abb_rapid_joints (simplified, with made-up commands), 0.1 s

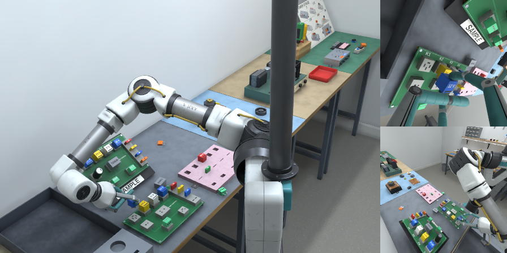R joints 107 25 -127 85 -79 105 -7, 459 -247 103, -35 -61 -71, -36 -61 71, 41, tips 0 41 170, 19 8 204, -18 7 204. Torso joints 326. Base. Camera 99 895 1118, 11 -85 -52, -99 -12 -2
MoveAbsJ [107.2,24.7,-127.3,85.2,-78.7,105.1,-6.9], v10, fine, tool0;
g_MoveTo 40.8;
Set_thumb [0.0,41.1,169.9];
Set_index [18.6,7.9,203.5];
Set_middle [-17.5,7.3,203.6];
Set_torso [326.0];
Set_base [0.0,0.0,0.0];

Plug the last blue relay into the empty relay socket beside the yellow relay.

MoveAbsJ [107.2,24.7,-127.3,85.3,-78.7,105.0,-7.0], v30, fine, tool0;
g_MoveTo 25.7;
Set_thumb [0.0,41.3,169.8];
Set_index [5.4,5.8,200.4];
Set_middle [-4.7,5.4,200.2];
Set_base [1.2,1.8,0.0];
